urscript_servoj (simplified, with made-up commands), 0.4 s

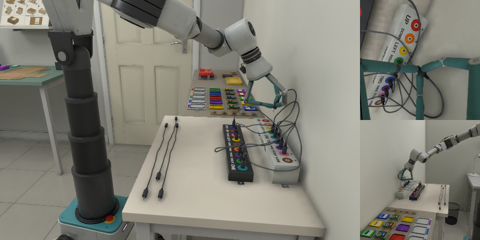R joints 69 13 -100 78 41 -59 75, 729 59 126, 50 9 -86, 85 11 51, 8, tips 0 -10 166, 9 4 166, -10 5 166. Torso joints 514. Base. Camera 610 -817 426, -23 90 -38, 97 25 0
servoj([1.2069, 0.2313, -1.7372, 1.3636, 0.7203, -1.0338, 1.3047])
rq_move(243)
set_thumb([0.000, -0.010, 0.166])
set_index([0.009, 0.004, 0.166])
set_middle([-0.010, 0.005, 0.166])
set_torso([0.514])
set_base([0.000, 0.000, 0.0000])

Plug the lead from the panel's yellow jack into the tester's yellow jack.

servoj([1.1411, 0.1895, -1.7619, 1.2425, 0.6746, -0.9434, 1.3025])
rq_move(255)
set_thumb([0.000, -0.004, 0.162])
set_index([-0.003, -0.002, 0.160])
set_middle([0.002, -0.001, 0.160])
set_base([0.000, 0.000, -0.0001])
